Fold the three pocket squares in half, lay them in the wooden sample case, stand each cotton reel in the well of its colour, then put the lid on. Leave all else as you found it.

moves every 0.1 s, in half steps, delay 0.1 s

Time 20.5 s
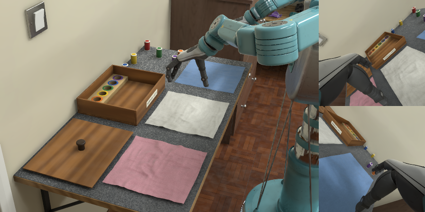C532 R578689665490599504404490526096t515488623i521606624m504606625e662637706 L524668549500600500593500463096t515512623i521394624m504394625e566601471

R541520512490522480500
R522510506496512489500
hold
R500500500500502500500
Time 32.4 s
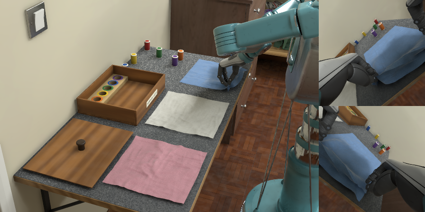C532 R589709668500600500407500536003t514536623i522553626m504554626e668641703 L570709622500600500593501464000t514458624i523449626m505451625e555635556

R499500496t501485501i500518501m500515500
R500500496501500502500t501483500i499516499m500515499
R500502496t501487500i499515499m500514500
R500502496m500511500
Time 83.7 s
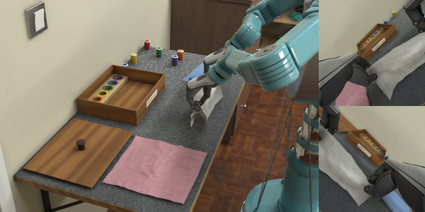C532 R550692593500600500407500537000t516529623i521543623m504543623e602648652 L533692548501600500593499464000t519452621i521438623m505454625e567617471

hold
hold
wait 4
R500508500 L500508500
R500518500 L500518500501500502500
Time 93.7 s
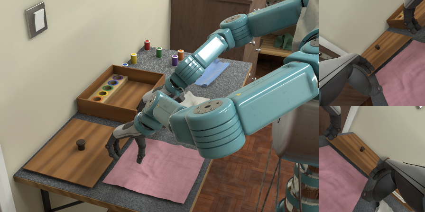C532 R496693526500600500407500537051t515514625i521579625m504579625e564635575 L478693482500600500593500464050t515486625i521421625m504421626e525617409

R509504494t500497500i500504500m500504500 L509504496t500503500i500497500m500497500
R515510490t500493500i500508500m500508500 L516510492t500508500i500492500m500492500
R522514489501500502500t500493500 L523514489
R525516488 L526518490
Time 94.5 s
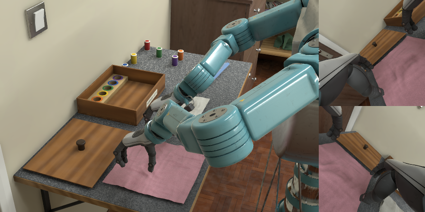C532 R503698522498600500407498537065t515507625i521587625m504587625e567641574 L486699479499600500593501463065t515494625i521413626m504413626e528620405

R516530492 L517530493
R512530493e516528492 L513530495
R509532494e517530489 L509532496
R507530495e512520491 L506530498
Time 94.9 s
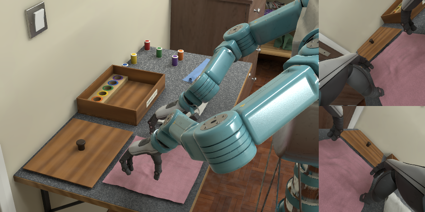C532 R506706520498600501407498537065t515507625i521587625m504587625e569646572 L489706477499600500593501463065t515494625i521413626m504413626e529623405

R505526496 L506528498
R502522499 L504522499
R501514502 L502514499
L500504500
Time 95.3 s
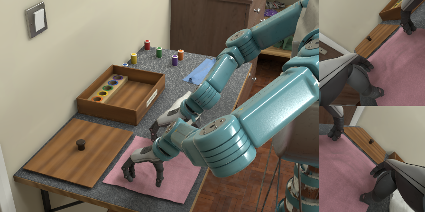C532 R507710520498600501407498537065t515507625i521587625m504587625e570648571 L490710477499600500593501463065t515494625i521413626m504413626e529626406

hold
hold
L500500500
R500508500 L500508500
R500516500 L500516500
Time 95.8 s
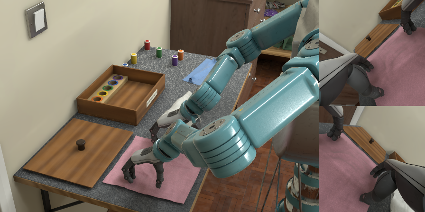C532 R507712520498600501407498537065t515507625i521587625m504587625e571648571 L490712477499600500593501463065t515494625i521413626m504413626e529626406

R500520500 L500520500
R500516500 L500518500
R499514498 L500514500
R500514500 L500514500
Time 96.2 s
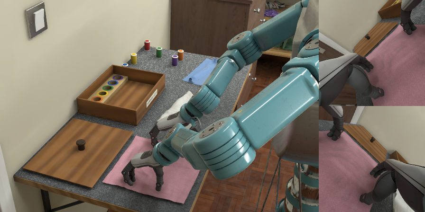C532 R507713520498600501407498537066t514506624i521587625m504587625e571649570 L490714477499600500593501463066t514494624i521413626m504414625e529628407

R501512502 L500512500m501498500
R501508502 L501510497t501499500
L501508497
Rt502500500 Lt501498500m501497500
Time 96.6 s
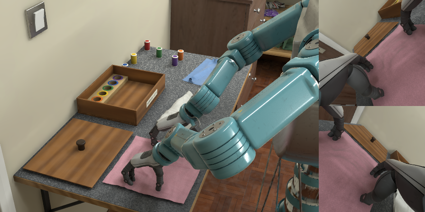C532 R507713520499600500407499537066t515506624i521587625m504587625e571649570 L490714477499600500593501463066t514494624i521412625m504413625e529628407

R501506502 L502506499
Lt501498500
R500506500
Rm500501500 Lm500498501
Lt502499500
hold
Rt501504500i500497500m500497500 Lt501496501i500503500m500502501
Rt501506500i500495500m500495500 Lt501494500i500505500m500505500
L499506498501500502500
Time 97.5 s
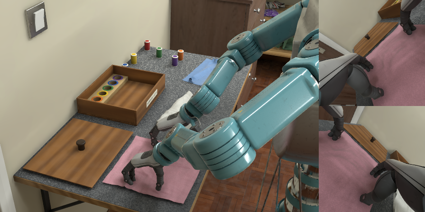C532 R507713520499600501407499537062t514507624i521584625m504585625e571649570 L490714477499600500593501463063t515493624i521416625m504414625e529628407

Ri500495500m500495500 L499508498t501495500i500505500m500505500
Rt501506500i500495500m500495500 L499508498t501495500i500505500m500505500
Ri500495500m500495500 Lt501494500i500505500m500505500
R498508501t501502500i500495500m500495500 L499506498i500505500m500505500
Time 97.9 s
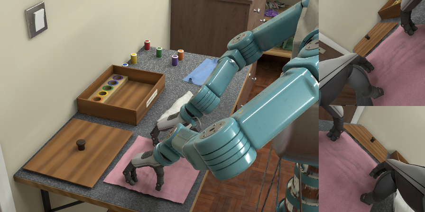C532 R507713520499600501407499537056t514508624i521578625m504580625e571649570 L490714477499600500593501463057t514492624i521421626m504420625e529628407

Ri500495500m500495500 Li500505500m500505500
Ri500495500m500495500 Lt501494500i500505500m500505500
R501506502i500495500m500495500 L497508499i500505500m500505500
Ri500494500m500495500 Lt500494500i500506500m500505500
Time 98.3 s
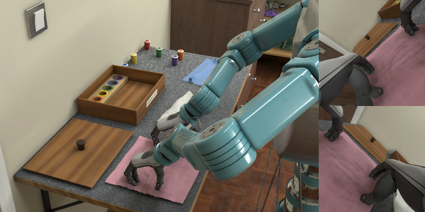C532 R507713520498600501407498537053t514507624i521575626m504575625e571649570 L490714477498600500593502463051t515491624i521425626m504426625e529628407

Ri500494500m500495500 Lt500498500i500506500m500505500
R500508500i500494500m500495500 Li500506499m500505500
Ri500493500m500495500 L501508497i500507499m500505500
Ri500493499m500495500 Li500506500m500505500
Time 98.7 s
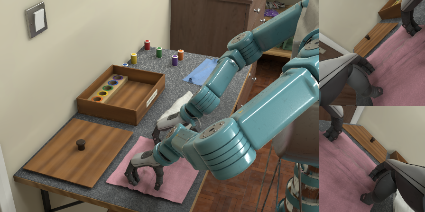C532 R507713520498600501407498537048t515507624i521571626m504569625e571649570 L490714477498600500593502463044t514490624i521431625m504432625e529628407

Ri500497499m500495500 Li500504500m500505500
Rm500495500 Li500504500m500505500
Rm500495500 Li500505500m500505500
Rm500495500 Li500505500m500505500
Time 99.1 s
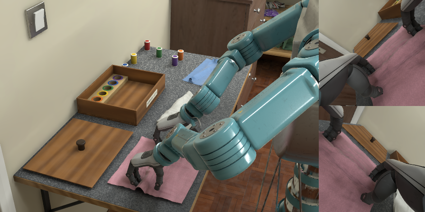C532 R507713520498600501407498537042t515508624i521568625m504563625e571649570 L490714477498600500593502463039t514490624i521436625m505437625e529628407

Rm500495500 Li500505500m500505500
Rm500495500 Li500506500m500505500
Rm500495500 Li500507500m500505500
Rm500495500 Li500502499m500506499
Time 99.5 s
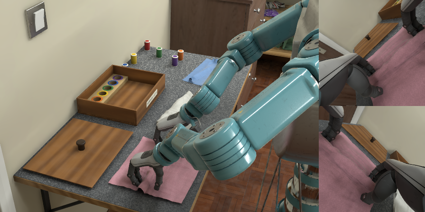C532 R507713520498600501407498537040t515508624i521568625m504557625e571649570 L489713477497600501593503463033t515490624i521439627m505444626e529628407

Rm500495500 Lm500506500
Rm500495500 Lm500505500
Rm500495500 Lm500505500
Rm500495500 Lm500505500
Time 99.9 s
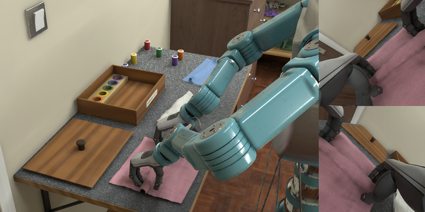C532 R507713520498600501407498537037t515508624i521568625m504552625e571649570 L490714477498600501593502463028t514489624i521440625m505450625e529628407

Rm500495500 Lt501489500i500504499m500502499
Rt501508501i500499500m500499500 Lt502481499i499508498m500503498
Rt501515500i500494499m500498499 Lt502475497i499512496m500504497
Rt501522498i499490498m500497498 Lt502477496i499510497m500505498
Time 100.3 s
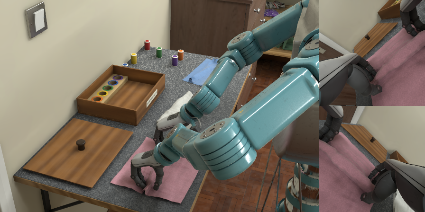C532 R508713519499600500407499536030t514512624i521565625m504548625e571649570 L491714477499600500593501463006t515473623i520450622m504455623e530628407

Rt502525497i499488497m501494497 Lt502483496i500508497m500506498
Rt502522496i500490497m501494497 Lt501490498i500506499m500504499
Rt502516497i500492499m500495499
Rt501510498 Lt501490498i499507499
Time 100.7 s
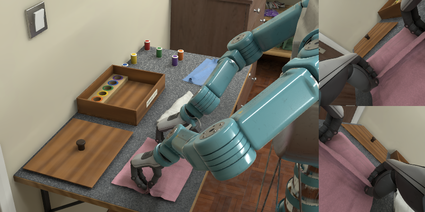C532 R507714520499600501407499537001t516532622i521554622m505543622e571649570 L490714477498600500593502463000t516467622i521453623m504457623e529628407

Rt501508499i500496500 Lt501489497i499508498
Rt501509498i500495499
Rt501509498i500495499 Lt501488497i500509497
Rt500509498i500495499 Lt501487496i500509496
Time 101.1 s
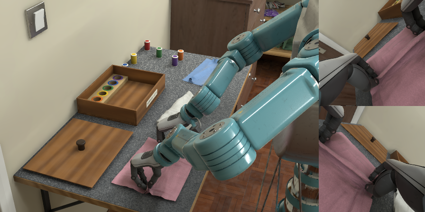C532 R507714520498600501407498537000t516535622i521549622m504543623e571649570 L490714477498600501593502463000t516467623i521454624m504457623e529628407

hold
Rt500510497i499495498 Lt501487496i498509496
hold
Lt501487496
Lt501486496i497510496
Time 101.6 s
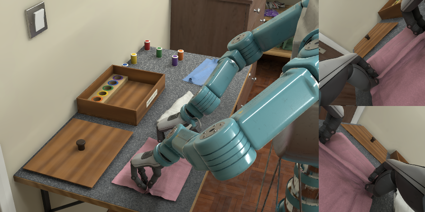C532 R507714520498600501407498537000t516535622i520549623m504543624e571649570 L490714477498600501593502463000t516467623i522455624m504457623e530628407

hold
hold
R499504503
hold
hold
R499506503
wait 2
R499498503 L500498496
R497490503499500498500 L500488496499498498500
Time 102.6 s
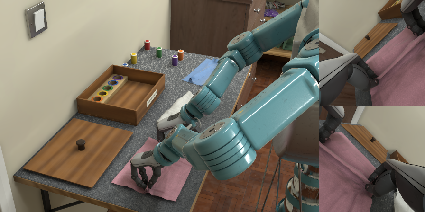C532 R507714520498600501407498537000t516535622i520549623m504543624e571649570 L490714477498600501593502463000t514468623i519455624m504457623e530628407

R497480503 L499480496499498496500
R499472503499500498500 L499474498
R499470503 L499470498
R499470503 L499470498
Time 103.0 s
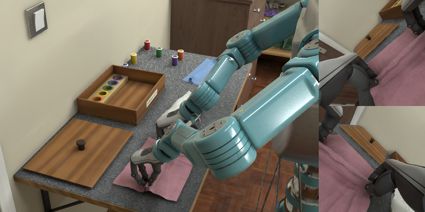C532 R507709520500600500407500537000t516535622i520549623m504543624e570648572 L490709477500600500593500464000t514468623i519455624m504457623e530625405

R499468503 L497468499
R499466503 L497466499t503485495
R499464503 L497464499
R497462503e488480509 L496460500
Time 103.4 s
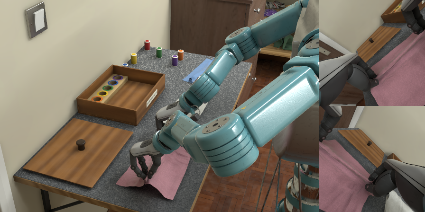C532 R507702520500600500407500537000t516535622i520549623m504543624e569645573 L490702477500600500593500464000t514468623i519455624m504457623e530622403

R495460504 L496460500
R496460501 L494460500
R494460502 L494462500
R495460504 L492460501e497476497
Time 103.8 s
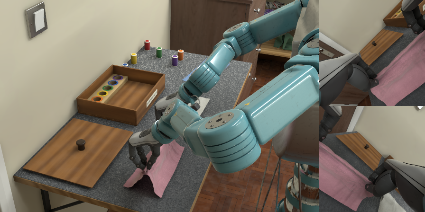C532 R506693521500600500407500537000t516535622i520549623m504543624e567641575 L489693477500600500593500464000t514468623i519455624m504457623e530618402

R493462505 L493460503
R491462506 L491462504
R489464504e485468506 L488464503
R487464505e481458507 L486464503
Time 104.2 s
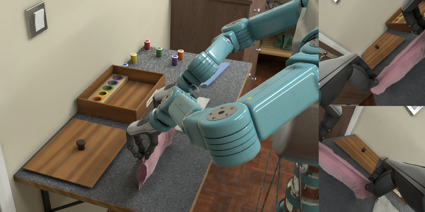C532 R504685521500600500407500537000t516535622i520549623m504543624e565637576 L487685478500600500593500464000t514468623i519455624m504457623e530614401

R486466508e485464506 L484466504
R486468508e489474504 L483468505
R484470508e489470504 L483470505
R483472507e487464505 L483472505
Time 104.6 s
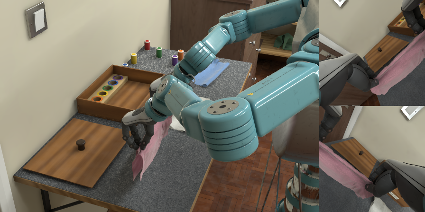C532 R501677523500600500407500537000t516535622i520549623m504543624e562630577 L484677479500600500593500464000t514468623i519455624m504457623e529612402

R483474507e490468502 L483474505
R486478508 L485476506
R488480507 L485478506
R488484507 L489484504
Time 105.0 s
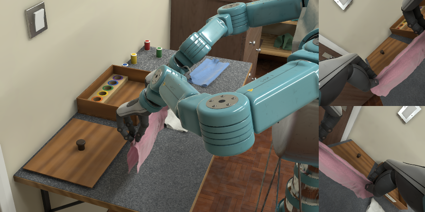C532 R498672524500600500407500537000t516535622i520549623m504543624e560625577 L481672480500600500593500464000t514468623i519455624m504457623e528610403

R493490503 L492490501
hold
hold
hold
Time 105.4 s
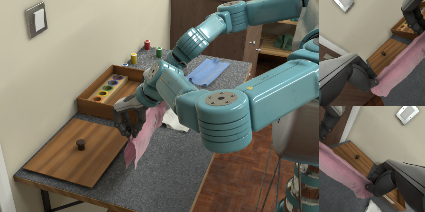C532 R497671524500600500407500537000t516535622i520549623m504543624e560624577 L480671481500600500593500464000t514468623i519455624m504457623e527609403

hold
hold
hold
hold
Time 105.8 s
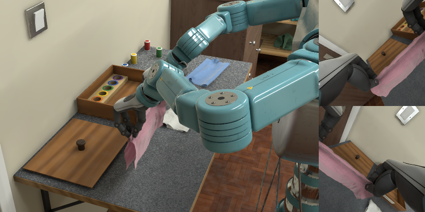C532 R497671524500600500407500536000t516535622i520549623m504543624e560624577 L480671481500600500593500464000t514468623i519455624m504457623e527609403

hold
hold
R503498507 L502500506
R505496513 L504498511
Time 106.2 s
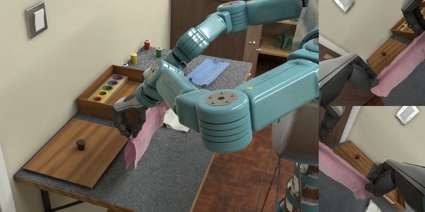C532 R497671524500600500407500536000t516535622i520549623m504543624e560624578 L480671481500600500593500464000t514468623i519455624m504457623e527609404

R505494519 L507494517
R509494522 L508492520
R509494522 L510492524
R510494524499502498500 L508492525
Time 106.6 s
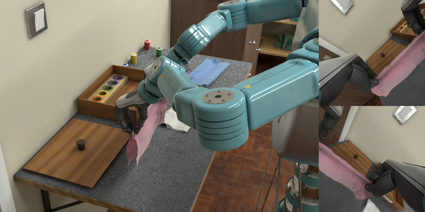C532 R498669528500600500407500537000t516535622i520549623m504543624e561624582 L481669485500600500593500464000t514468623i519455624m504457623e525610406

R509492522 L508492525
R509492522 L509492522
R507492519 L507494519
R506494515 L507496517
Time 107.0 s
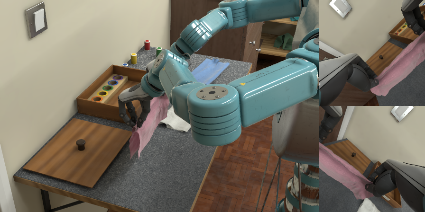C532 R500667533500600500407500537000t516535622i520549623m504543624e563623586 L483667490500600500593500464000t514467623i519455624m504457623e523610410

L504498509
R501500502
hold
hold
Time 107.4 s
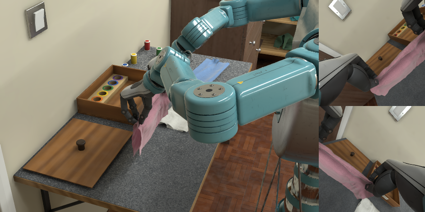C532 R501667534500600500407500537000t516535622i520549623m504543624e563623587 L484667491500600500593500464000t514467623i519455624m504457623e522610411

B501499500
B506493500
B515482500
B524471501
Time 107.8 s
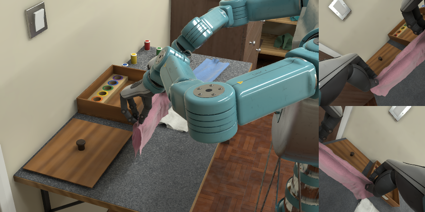C532 R499667537500600500407500537000t516535622i520549623m504543624e561623592 L483667495500600500593500464000t514467623i519455624m504457623e521610415

B531463501
B536458501
B537457500
B535459500
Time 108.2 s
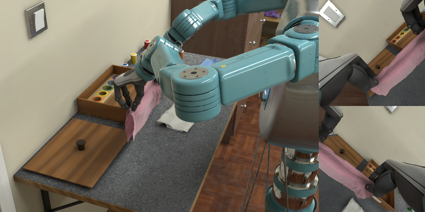C532 R493667557500600500407500537000t516535622i520549623m504543624e554623614 L476667514500600500593500464000t514467623i519455624m504457623e514610437

B530465501
B523474501
B513484500
hold
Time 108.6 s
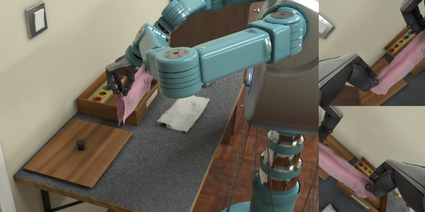C532 R486667575501600499407501537000t516535622i520549623m504543624e548623629 L469667533500600500593500464000t514467623i519455624m504457623e508610452

R503498497
hold
hold
hold
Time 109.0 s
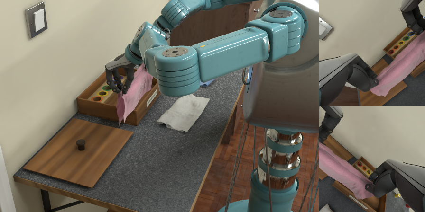C532 R486667575500600500407500537000t516535622i520549623m504543624e548623629 L470667532500600500593500464000t514467623i519455624m504457623e509610452

hold
hold
hold
hold
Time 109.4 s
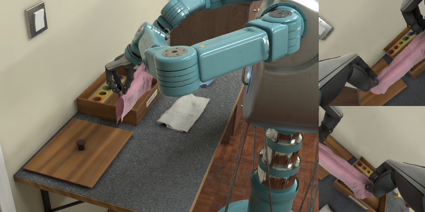C532 R486667575500600500407500537000t516535622i520549623m504543624e548623629 L470667533500600500593500464000t514467623i519455624m504457623e509610452

hold
R500498500 L500498500
Re496504501 Le499504498
R500498500e494510502 L500498500e497510497
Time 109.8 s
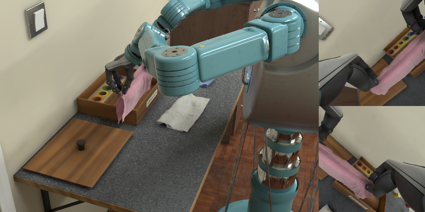C532 R486667575500600500407500537000t516535622i520549623m504543624e548624629 L470667533500600500593500464000t514467623i519455624m504457623e508610452

Re491514504 Le497516497
Re489516504 Le496520495
Re487522505 Le494524496
Re486522503 Le494524496
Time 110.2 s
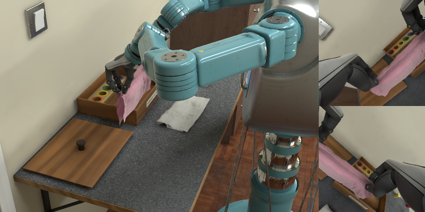C532 R486667575500600500407500537000t516535622i520549623m504543624e546627630 L470667533500600500593500464000t514467623i519455624m504457623e507614451

Re486520503 Le493522498
R500498500e488518503 Le493520498
R500502500e490516502 L500502500e496518500
Re492510501 Le496512500
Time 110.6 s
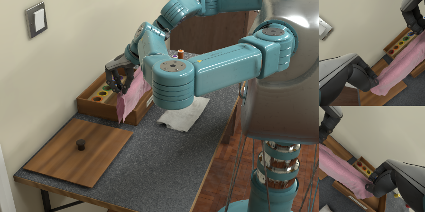C532 R486667575500600500407500537000t516535622i520549623m504543624e543631631 L470667533500600500593500464000t514467623i519455624m504457623e506619451

hold
hold
hold
hold
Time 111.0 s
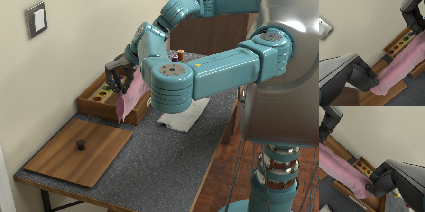C532 R486667575500600500407500537000t516535622i520549623m504543624e543632631 L470667533500600500593500464000t514467623i519455624m504457623e506619451

hold
hold
R503502514 L503502514
R507502529 L507502529
